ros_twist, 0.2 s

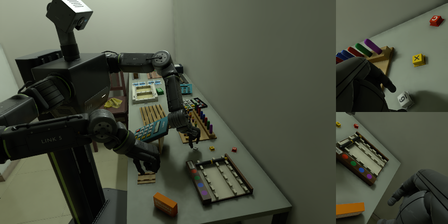R 472 -317 212, 0 0 -100, 91 42 0, 14, tips 13 21 105, 13 58 106, 6 36 62, -8 33 55, -18 33 50. L 545 71 40, 0 0 -100, -43 -90 0, 17, tips 13 -18 104, 13 -60 105, 5 -36 62, -8 -34 56, -18 -33 50. Base. Camera 674 -757 640, -26 85 -45, 96 25 -7

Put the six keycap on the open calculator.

right_twist: {linear: {x: 0.000, y: 0.000, z: 0.000}, angular: {x: 0.00, y: 0.00, z: 0.00}}
right_gripper: {position: 0.013}
right_thumb: {thumb_x: 0.000, thumb_y: 0.000, thumb_z: 0.000}
right_index: {index_x: 0.000, index_y: 0.000, index_z: 0.000}
right_middle: {middle_x: 0.000, middle_y: 0.000, middle_z: 0.000}
right_ring: {ring_x: 0.000, ring_y: 0.000, ring_z: 0.000}
right_little: {little_x: 0.000, little_y: 0.000, little_z: 0.000}
left_twist: {linear: {x: 0.010, y: 0.030, z: -0.051}, angular: {x: 0.00, y: 0.00, z: 0.04}}
left_gripper: {position: 0.018}
left_thumb: {thumb_x: 0.000, thumb_y: 0.000, thumb_z: 0.000}
left_index: {index_x: 0.000, index_y: 0.000, index_z: 0.000}
left_middle: {middle_x: 0.000, middle_y: 0.000, middle_z: 0.000}
left_ring: {ring_x: 0.000, ring_y: 0.000, ring_z: 0.000}
left_little: {little_x: 0.000, little_y: 0.000, little_z: 0.000}
cmd_vel: {linear: {x: 0.000, y: 0.000}, angular: {z: 0.00}}
